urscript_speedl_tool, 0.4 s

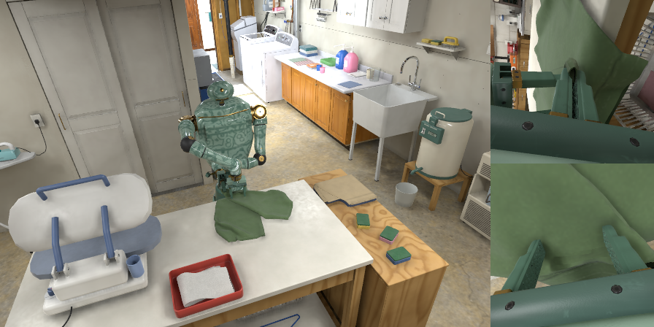R -134 1140 1546, 0 100 -5, -98 0 -18, 70. L -217 1127 1583, 22 34 -91, -9 94 33, 3. Base. Camera 1162, -4 51 86, 100 8 0

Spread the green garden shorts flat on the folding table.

speedl(in_tool([0.007, -0.001, 0.007, 0.00, 0.00, 0.00]), a=5) # right
rq_move(94) # right
speedl(in_tool([0.002, -0.001, 0.006, 0.00, 0.00, 0.00]), a=5) # left
rq_move(255) # left
set_base([0.000, 0.000, 0.000])
